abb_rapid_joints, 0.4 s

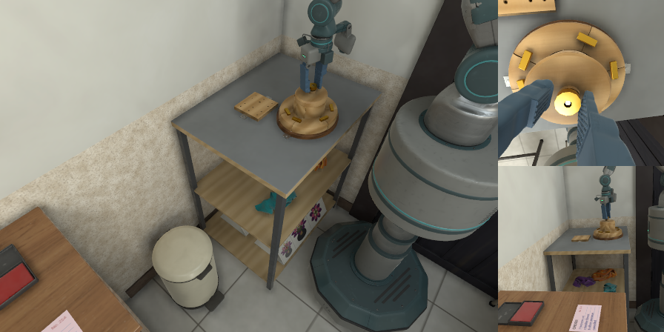R joints -15 27 126 -9 30 -148, 439 91 138, -1 -9 -100, -14 -99 9, 35. Torso joints 251. Base. Camera -133 792 705, 54 -39 -75, -59 -81 0
MoveAbsJ [-15.3,26.8,126.0,-9.2,29.5,-148.3], vmax, fine, tool0;
g_MoveTo 34.8;
Set_torso [250.8];
Set_base [0.0,0.0,0.0];

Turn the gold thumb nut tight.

MoveAbsJ [-15.3,26.7,126.0,-9.2,29.6,-148.1], vmax, fine, tool0;
g_MoveTo 18.8;
Set_base [0.0,-0.1,0.0];
